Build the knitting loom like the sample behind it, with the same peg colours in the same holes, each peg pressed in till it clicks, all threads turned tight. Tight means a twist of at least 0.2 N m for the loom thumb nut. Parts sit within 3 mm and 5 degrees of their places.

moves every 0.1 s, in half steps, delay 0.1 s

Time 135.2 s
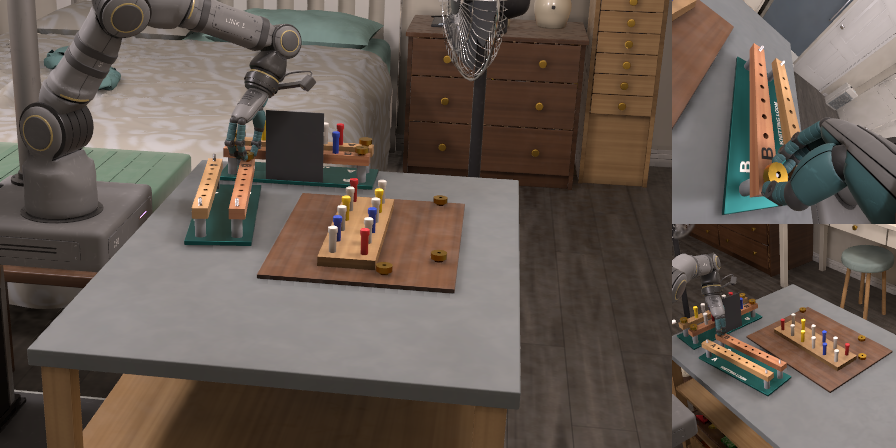C520 R461647742501600500439500421018t512523604i518553605m504555604e409578729

R498498499502496501500t501511497i500494498m500498500
R498498499502484501500t500504499i500498499m500499500
R496498498502464501500t500499500i500501500m500501500e472484515
R499498497502428501500t500499500
R498498499502392501500t499498500i500502500m500502500
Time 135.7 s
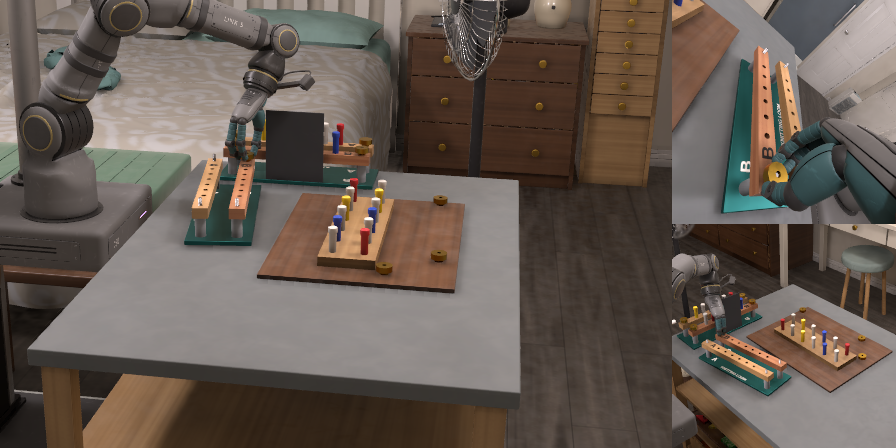C520 R461647742501600500445500417020t513522604i518554605m504555605e407578729

R498500499502366501500t499498500i500502500m500503500
R498500499500356500500i500503500m500502500
R498500499498354499500
R498500499498354499500i500502500
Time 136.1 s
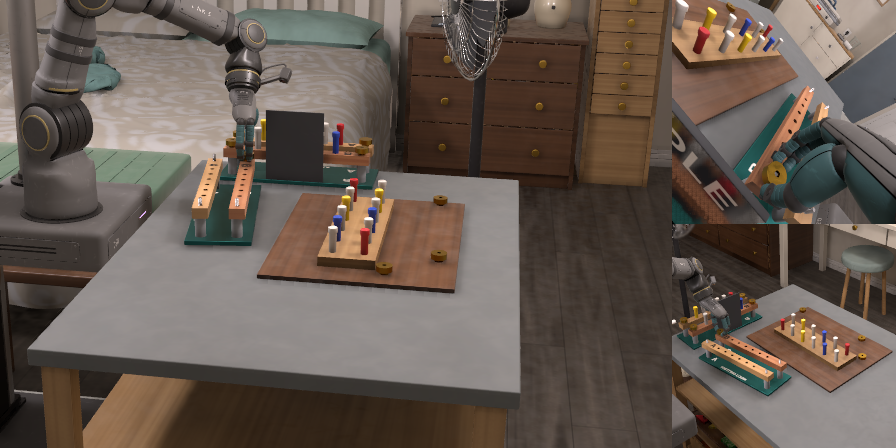C520 R461647742500600502508502400025t512520604i518557605m504558605e390571736

R499498497499354497500m500501500
R503496499499356497500
R503494499500362496500i500501500m500501501
R504494500500372496500
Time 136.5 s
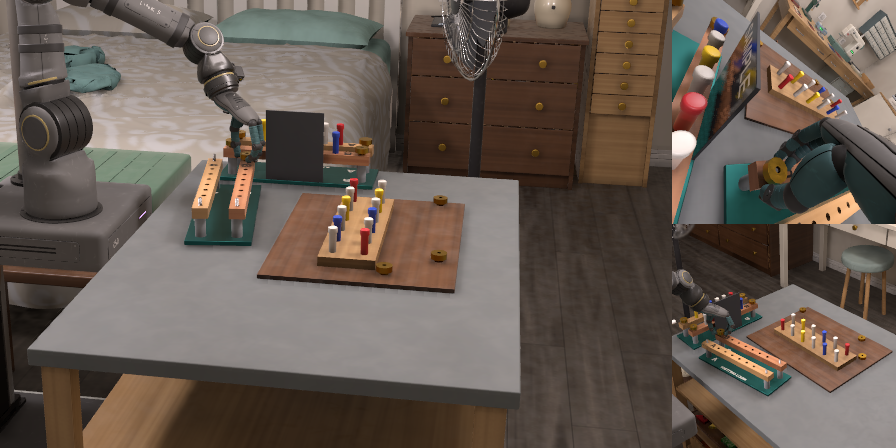C520 R460647743499600501578502438027t512519604i518559605m504558605e366571748

R504496497502378496500
R503498495499382497500m500501500
R501502494499382497500
R502502496499376497500
